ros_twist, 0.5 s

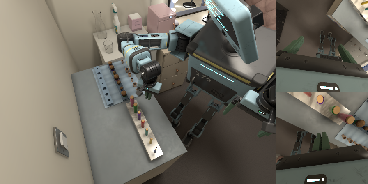R 410 -204 157, 1 1 -100, 33 -94 0, 5. L 362 180 344, 0 0 -100, 0 -100 0, 110. Base. Camera 758 58 818, -41 -40 -82, -69 73 -1

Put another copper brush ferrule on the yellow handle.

right_twist: {linear: {x: -0.095, y: -0.203, z: -0.075}, angular: {x: 0.00, y: 0.00, z: 0.00}}
right_gripper: {position: 0.031}
left_twist: {linear: {x: 0.000, y: 0.000, z: 0.000}, angular: {x: 0.00, y: 0.00, z: 0.00}}
left_gripper: {position: 0.110}
cmd_vel: {linear: {x: 0.000, y: 0.000}, angular: {z: 0.000}}
